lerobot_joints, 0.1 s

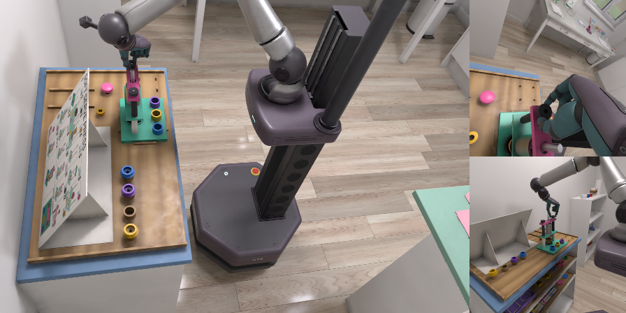R joints 35 47 54 85 -60 100 148, 521 -117 227, 0 -1 -100, -51 -86 1, 13, tips 15 27 124, 15 66 125, 7 45 63, -10 43 56, -22 42 51. Torso joints 729. Base. Camera 546 880 1116, -25 -55 -79, -97 19 17
{"j1.pos": 35.0, "j2.pos": 46.8, "j3.pos": 53.8, "j4.pos": 85.2, "j5.pos": -60.1, "j6.pos": 99.6, "j7.pos": 148.1, "grip.pos": 14, "thumb_x.pos": 14.7, "thumb_y.pos": 27.1, "thumb_z.pos": 123.7, "index_x.pos": 14.9, "index_y.pos": 65.6, "index_z.pos": 125.4, "middle_x.pos": 6.7, "middle_y.pos": 44.7, "middle_z.pos": 62.9, "ring_x.pos": -9.9, "ring_y.pos": 43.2, "ring_z.pos": 55.7, "little_x.pos": -21.9, "little_y.pos": 42.1, "little_z.pos": 50.9, "t1.pos": 728.7, "forward.pos": 0.0, "left.pos": 0.0, "turn_left.pos": 0.0}

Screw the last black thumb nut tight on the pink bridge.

{"j1.pos": 34.7, "j2.pos": 47.0, "j3.pos": 53.8, "j4.pos": 84.5, "j5.pos": -59.9, "j6.pos": 100.1, "j7.pos": 147.8, "grip.pos": 0, "thumb_x.pos": 15.0, "thumb_y.pos": 31.2, "thumb_z.pos": 123.1, "index_x.pos": 15.3, "index_y.pos": 60.7, "index_z.pos": 124.4, "middle_x.pos": 6.7, "middle_y.pos": 44.8, "middle_z.pos": 62.8, "ring_x.pos": -10.0, "ring_y.pos": 43.5, "ring_z.pos": 55.5, "little_x.pos": -21.2, "little_y.pos": 41.3, "little_z.pos": 51.5, "t1.pos": 728.8, "forward.pos": 0.0, "left.pos": 0.0, "turn_left.pos": 0.0}
